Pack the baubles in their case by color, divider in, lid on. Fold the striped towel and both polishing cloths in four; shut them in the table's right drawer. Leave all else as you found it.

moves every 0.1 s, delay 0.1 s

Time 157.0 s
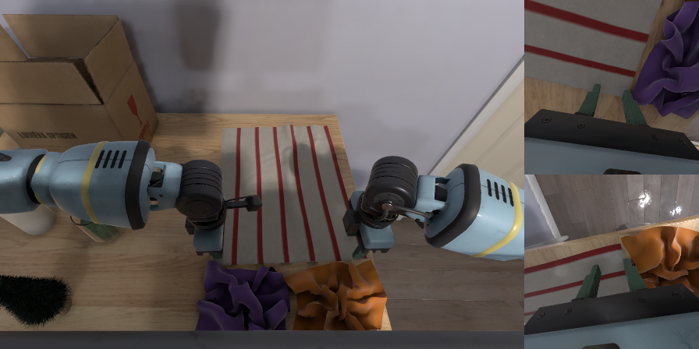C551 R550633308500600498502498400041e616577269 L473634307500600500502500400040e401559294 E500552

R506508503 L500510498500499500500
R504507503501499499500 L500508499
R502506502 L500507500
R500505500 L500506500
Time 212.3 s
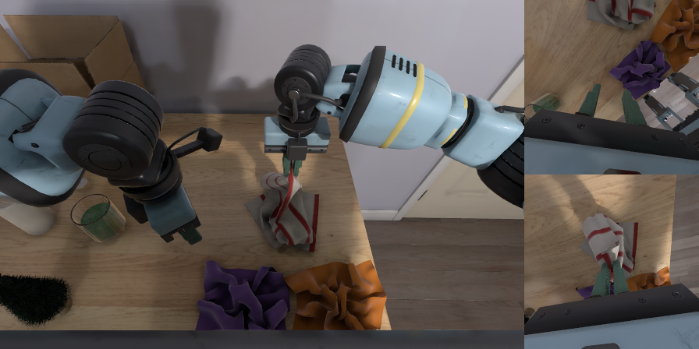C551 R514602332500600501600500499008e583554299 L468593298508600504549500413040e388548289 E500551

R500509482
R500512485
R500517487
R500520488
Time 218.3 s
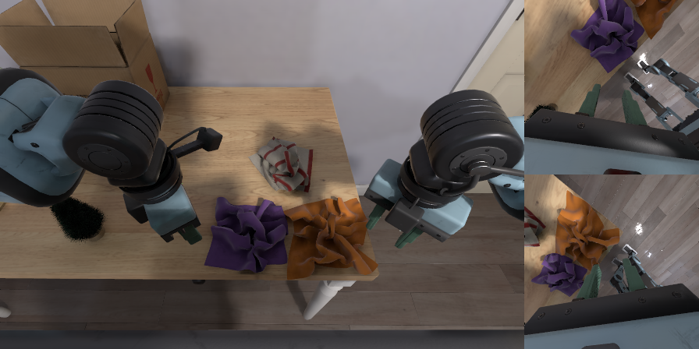C551 R550595296500600500576500435040e622554275 L468593298508600504549500413040e388548289 E500552

hold
hold
hold
E500502
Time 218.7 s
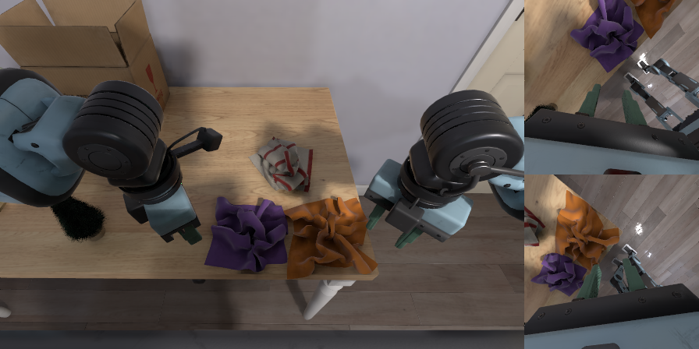C551 R550595296500600500576500435040e622554274 L468593298508600504549500413040e388548289 E500552

E500512
E500525
E500530
E500522
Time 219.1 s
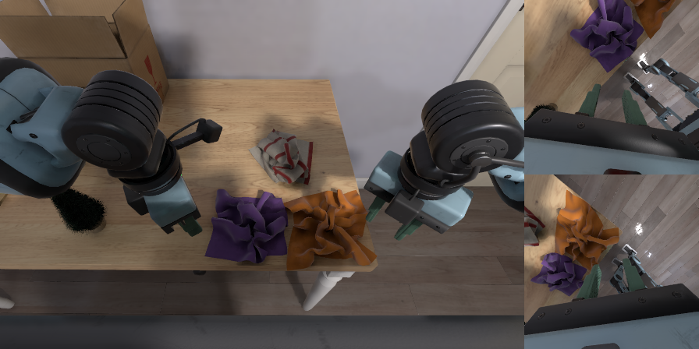C554 R550594297500600500576500435040e622552276 L468592299508600504549500413040e388547290 E500555

hold
hold
hold
hold
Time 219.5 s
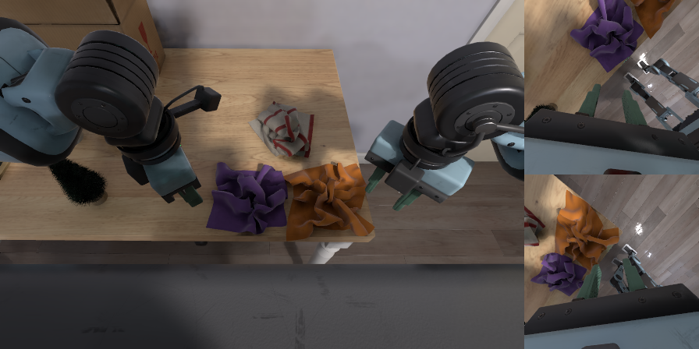C558 R550593298500600500576500435040e622551277 L468591300508600504549500413040e388546291 E500558

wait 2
R488502501499506501500 L501504501500505500500
R476505503499512502497 L501507503500509499497
R471509504499514502500 L501511504500511499500
R472511504499515502500 L501513504501511499500
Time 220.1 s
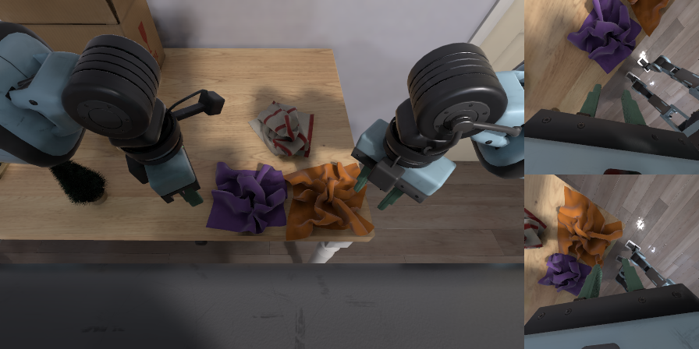C558 R542595299498600499566501425037e616554282 L468593301509600503539499408037e388548291 E500558

R473512503499515502500 L502515503501511499500
R474514503499514502497 L502516503500511499497
R475516504499514502500 L501517503500512499500
R475517504499514502500 L501519503501512499500
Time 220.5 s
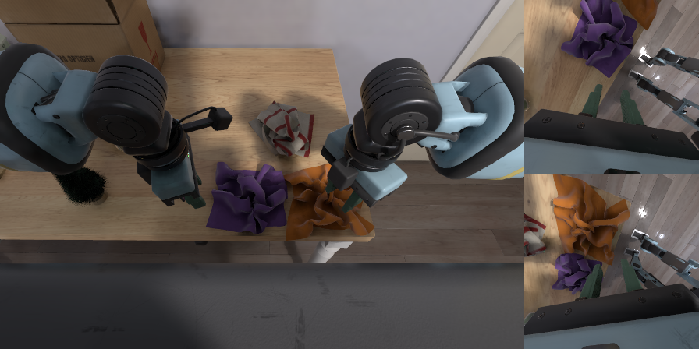C558 R530601301495600498547500412034e607560288 L469601302511599502522499402034e388551290 E500558

R475518504499514502500 L501520503501511499500
R475519504499514502500 L502522503500511499500
R476521504499513502500 L502523503500510499500
R477523504500512503497 L501526502500510500500
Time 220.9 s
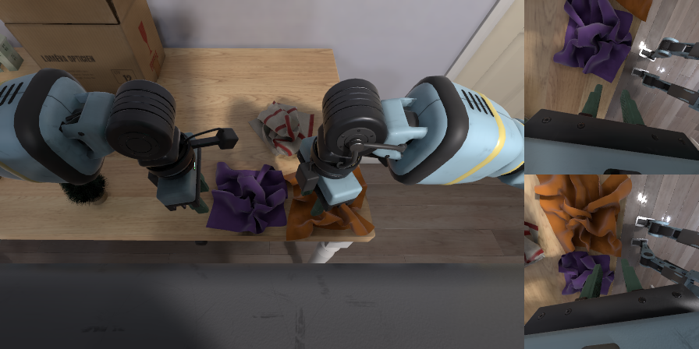C558 R519610303492600497528499404034e598566290 L470610304513599500506499400034e388556289 E500558

R478527504500512503497 L501529503501510499500
R478531505500511502500 L501532503501510499500e502511497
R478533505500511502500 L501534502500509499500
R480533504500510502500 L501534503500509499500
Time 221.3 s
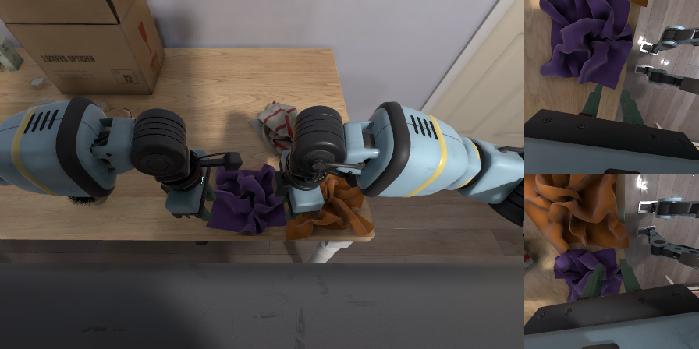C558 R510623306488599498511500401031e591575290 L470624305514599499491500400034e389562288 E500558

R488521502501507502500 L500522501
R496506501 L500506501501502500500
L500500500
hold
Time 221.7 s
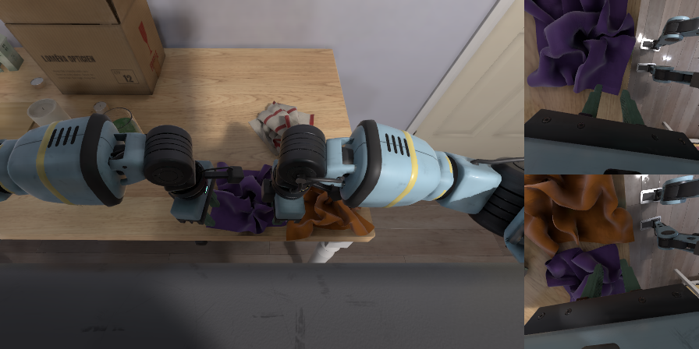C558 R506628306486599500504500400031e589578289 L470630305514599498485500401034e389564287 E500558

R501502500 L500502500
R502511501 L499511500
R504521502 L499520500
R503520501 L499519500
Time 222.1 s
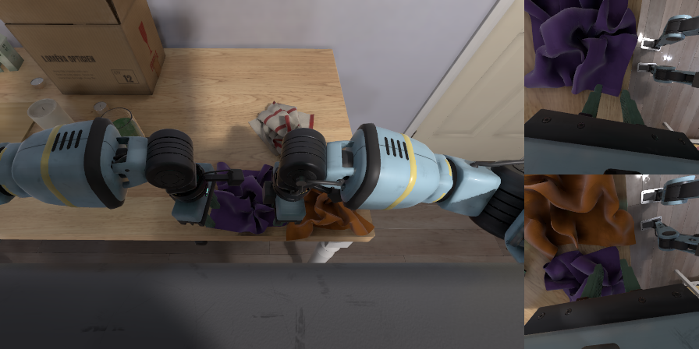C558 R507633307486599500505500400031e589580288 L470634305514599498485500401034e390567286 E500558

R501513500 L500513500
R500507500 L500507500
R500504500 L500505500
R500502500
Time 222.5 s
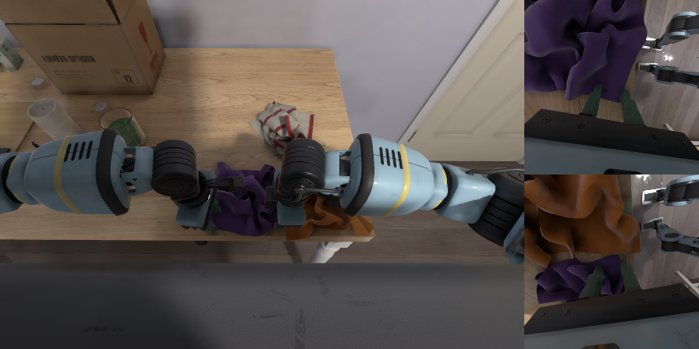C558 R508637307486599500505501400031e589581287 L470638306514599498485501401034e390568286 E500558

hold
hold
R500502500499500500492 L500502500500500500490
hold
hold
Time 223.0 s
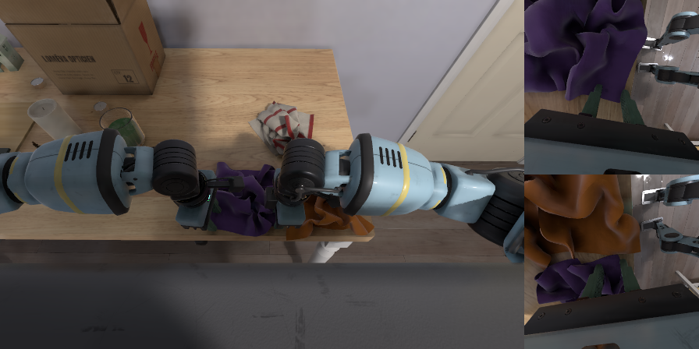C558 R508637307486599500505500400023e589581287 L470638305514599498485500401024e390568286 E500558

hold
R500502500500500500493 L500502500500500500492
hold
hold
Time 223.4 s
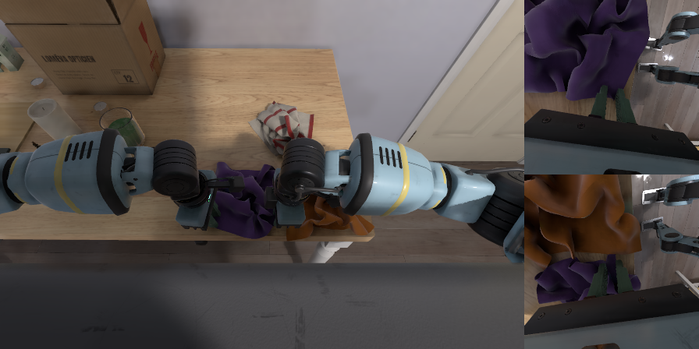C558 R507637307486599500505500400017e589581287 L470638305514599498485500401016e390568286 E500558

hold
R500502500500500500495 L500502500499499500495
hold
L499502500500500500500
